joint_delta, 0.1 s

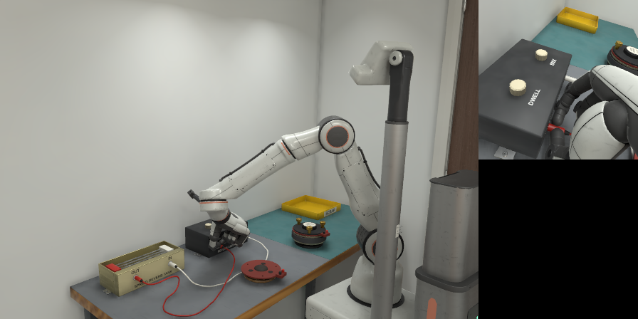R joints -48 19 107 -68 86 133, 530 258 885, 37 4 -93, 13 -99 1, 0, tips 24 52 155, 30 77 158, 9 65 88, -15 62 79, -32 60 71. Torso joints 415. Camera -606 1065 1489, 77 -60 -20, -62 -79 1

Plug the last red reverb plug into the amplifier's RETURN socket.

R501501497501501496501t503514493i499487491m500500500r501500501l501500500
